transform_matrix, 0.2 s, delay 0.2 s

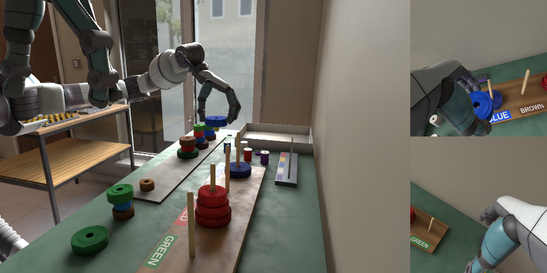R 784 -230 1214, 0 0 -100, 100 0 0, 119, tips 21 -14 152, 30 130 154, 6 130 155. L 793 375 1045, 3 -33 -94, -99 -12 1, 70, tips 22 -12 153, 30 -101 154, 6 -103 154. Base. Camera 1054 -468 1246, -32 90 -29, 94 33 -1
right matrix: 0.001 1.000 -0.001 0.784 1.000 -0.001 -0.001 -0.230 -0.001 -0.001 -1.000 1.214; gripper: 0.119; thumb: 0.021 -0.014 0.152; index: 0.030 0.130 0.154; middle: 0.006 0.130 0.155
left matrix: 0.113 -0.993 0.031 0.793 -0.937 -0.117 -0.330 0.375 0.331 0.008 -0.944 1.045; gripper: 0.070; thumb: 0.022 -0.012 0.153; index: 0.030 -0.101 0.154; middle: 0.006 -0.103 0.154
base: 0.000 0.000 0.000

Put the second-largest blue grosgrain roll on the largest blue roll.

right matrix: 0.001 1.000 -0.001 0.784 1.000 -0.001 0.000 -0.230 0.000 -0.001 -1.000 1.214
left matrix: 0.071 -0.997 0.025 0.871 -0.941 -0.075 -0.330 0.332 0.331 -0.001 -0.944 1.052; gripper: 0.056; thumb: 0.023 -0.030 0.152; index: 0.030 -0.091 0.154; middle: 0.006 -0.095 0.153
